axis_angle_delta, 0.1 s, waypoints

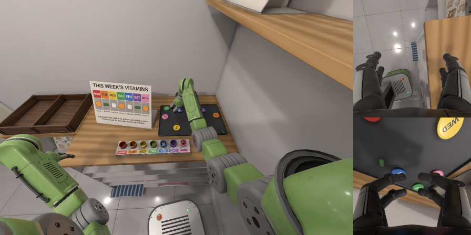R 708 -138 81, 26 14 -96, -44 90 1, 22, tips 18 -19 130, 18 19 131, -18 19 130, -18 -19 130. L 383 503 113, 8 27 -96, 96 -29 0, 126, tips 18 74 147, 18 -74 147, -18 -74 147, -18 74 147. Base. Camera 110 -14 699, 64 -12 -76, -19 -98 0

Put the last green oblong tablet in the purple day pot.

right position: 3.4 -6.0 -2.0; rotation: 0.00 -0.16 -0.99 10.7; gripper: 2.1; thumb: 0.0 0.0 0.0; index: 0.0 0.0 0.0; middle: 0.0 -0.1 0.0; ring: 0.0 0.0 0.0
left position: 0.0 0.0 0.0; rotation: -0.25 -0.01 -0.97 0.9
base: 0.0 0.0 0.0
